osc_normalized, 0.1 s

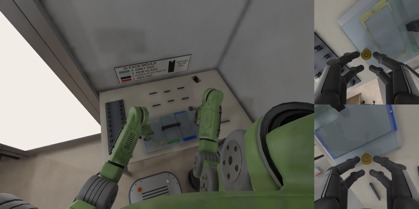R 392 -370 51, 0 0 -100, 92 -40 0, 30, tips 18 -23 147, 18 23 147, -18 14 144, -18 -12 144. L 386 -12 52, 0 0 -100, -58 -82 0, 30, tips 18 22 147, 18 -24 147, -18 -14 144, -18 14 145. Base. Head -15 58. Camera 99 -19 835, 51 -14 -85, -26 -97 0

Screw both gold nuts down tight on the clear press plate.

[0.025, 0.001, 0.000, 0.001, 0.000, 0.353, 0.46, 0.000, 0.000, 0.000, 0.000, 0.000, 0.000, 0.000, 0.009, 0.003, 0.000, -0.008, 0.003, -0.002, -0.026, -0.002, 0.001, 0.000, 0.353, 0.47, 0.000, 0.000, 0.000, 0.000, 0.008, 0.000, 0.000, -0.010, 0.004, 0.000, 0.008, 0.005, 0.000, 0.000, 0.000, 0.000, 0.000]
